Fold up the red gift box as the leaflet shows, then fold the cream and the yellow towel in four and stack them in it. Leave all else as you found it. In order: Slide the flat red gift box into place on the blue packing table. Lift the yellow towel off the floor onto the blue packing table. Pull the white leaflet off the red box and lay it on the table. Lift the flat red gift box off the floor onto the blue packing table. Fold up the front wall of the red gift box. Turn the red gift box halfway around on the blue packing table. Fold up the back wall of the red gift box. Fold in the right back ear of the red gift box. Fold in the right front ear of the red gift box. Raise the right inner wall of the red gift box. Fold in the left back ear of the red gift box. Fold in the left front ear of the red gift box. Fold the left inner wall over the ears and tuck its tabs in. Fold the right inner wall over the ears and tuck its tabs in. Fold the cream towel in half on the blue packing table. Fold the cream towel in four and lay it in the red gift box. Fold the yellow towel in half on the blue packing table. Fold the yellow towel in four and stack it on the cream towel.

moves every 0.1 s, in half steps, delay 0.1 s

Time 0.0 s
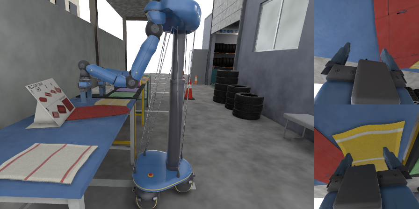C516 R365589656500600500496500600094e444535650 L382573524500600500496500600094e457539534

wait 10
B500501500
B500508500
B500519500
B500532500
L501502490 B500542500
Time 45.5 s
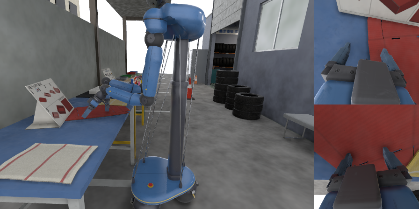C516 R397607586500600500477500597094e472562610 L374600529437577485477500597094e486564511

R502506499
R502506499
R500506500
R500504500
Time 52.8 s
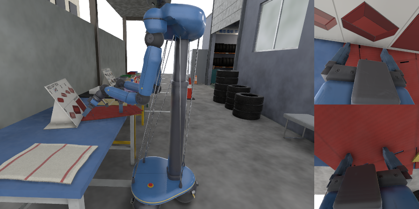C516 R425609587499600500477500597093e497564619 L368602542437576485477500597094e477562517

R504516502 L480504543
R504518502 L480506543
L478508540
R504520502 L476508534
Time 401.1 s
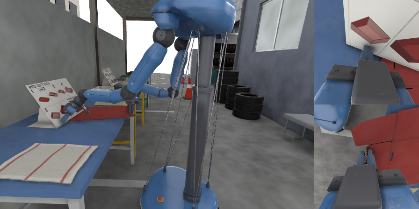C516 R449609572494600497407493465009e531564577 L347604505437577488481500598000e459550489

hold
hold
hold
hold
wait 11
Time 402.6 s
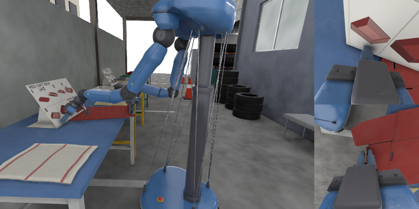C516 R449609572494600497407493465009e531564577 L347604505437577488481500598000e459549489

hold
hold
hold
hold
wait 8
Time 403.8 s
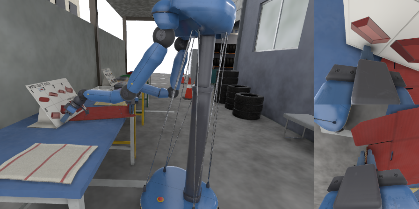C516 R449609572494600497407493465009e531564577 L347604505437577488481500598000e459549489

hold
hold
hold
hold
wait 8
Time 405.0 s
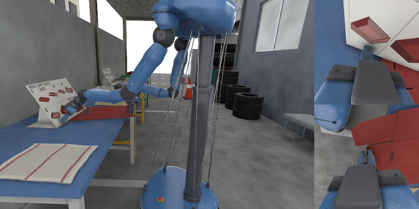C516 R449609572494600497407493465009e531564577 L347604505437577488481500598000e459549489

hold
hold
hold
hold
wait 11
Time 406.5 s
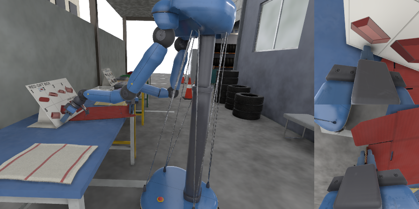C516 R449609572494600497407493464009e531564577 L347604505437577488481500598000e459549489

hold
hold
hold
hold
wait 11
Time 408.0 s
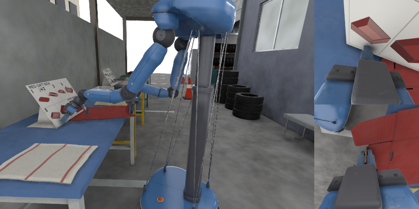C516 R449609572494600497407493464009e531564577 L347604505437577488481500598000e459549489

hold
hold
hold
hold
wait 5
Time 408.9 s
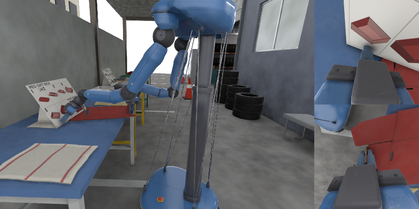C516 R449609572494600497407493464009e531564577 L347604505437577488481500598000e459549489

hold
hold
hold
hold
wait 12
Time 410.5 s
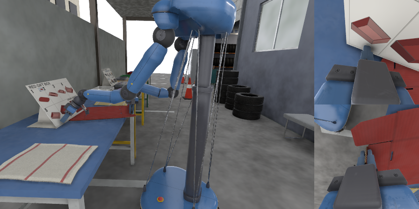C516 R449609572494600497407493464009e531564577 L347604505437577488481500598000e459549489

hold
hold
hold
hold
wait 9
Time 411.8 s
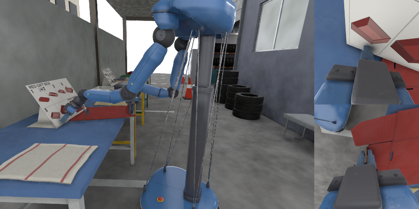C516 R449609572494600497407493464008e531564577 L347604505437577488481500598000e459549489

hold
hold
hold
hold
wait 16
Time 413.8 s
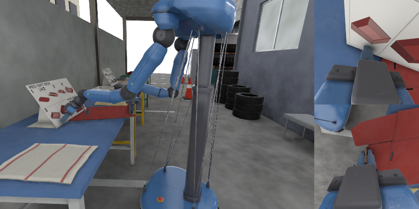C516 R449609572494600497407493464008e531564577 L346604505437577488481500598000e459549489

hold
hold
hold
hold
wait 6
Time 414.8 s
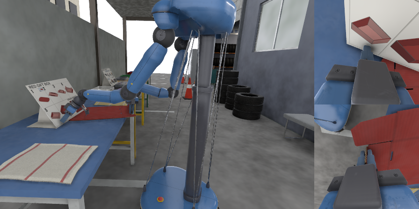C516 R449609572494600497407493464008e531564577 L346604505437577488481500598000e459549489

hold
hold
hold
hold
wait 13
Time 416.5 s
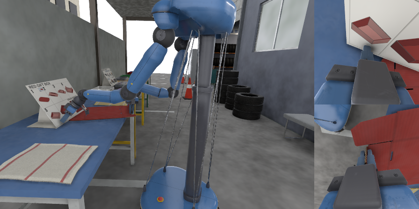C516 R449609572494600497407493464008e531564577 L346604505437577488481500598000e459549489

hold
hold
hold
hold
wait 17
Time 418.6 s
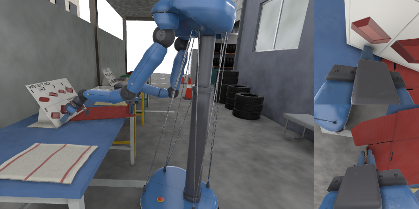C516 R449609572494600497407494464008e531564577 L346604505437577488481500598000e459549489

hold
hold
hold
hold
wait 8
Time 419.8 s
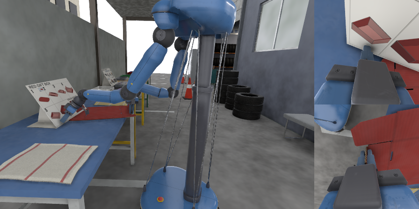C516 R449609572494600497407494464008e531564577 L346604505437577488481500598000e459549489

hold
hold
hold
hold
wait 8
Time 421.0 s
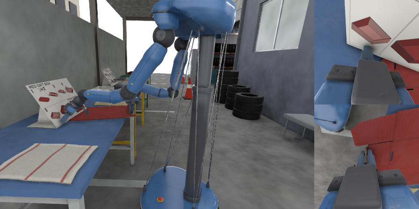C516 R449609572494600497407494464008e531564577 L346604505437577488481500598000e459549489

hold
hold
hold
hold
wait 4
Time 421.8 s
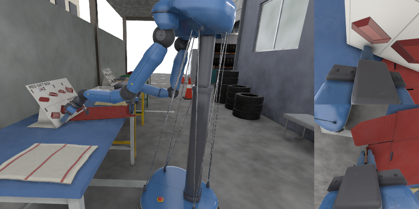C516 R449609572494600497407494464008e531564577 L346604505437577488481500598000e459549489

hold
hold
hold
hold
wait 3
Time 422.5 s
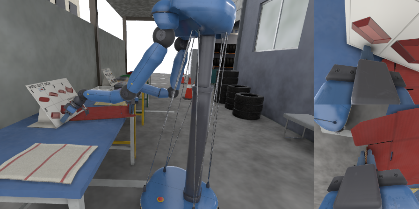C516 R449609572494600497407494464008e531564577 L346604505437577488481500598000e459549489

hold
hold
hold
hold
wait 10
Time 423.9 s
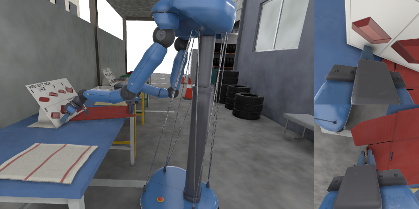C516 R449609572494600497407494464008e531564577 L346604505437577488481500598000e459549489

hold
hold
hold
hold
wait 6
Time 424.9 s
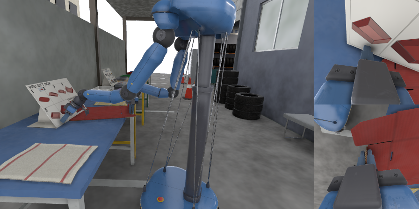C516 R449609572494600497407494464008e531564577 L346604505437577488481500598000e459549489

hold
hold
hold
hold
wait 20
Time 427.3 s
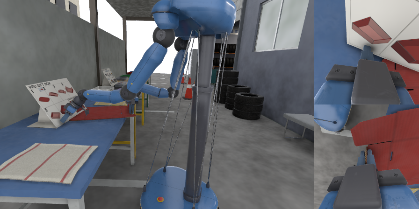C516 R449609572494600497407494464008e531564577 L346604505437577488481500598000e459549489

hold
hold
hold
hold
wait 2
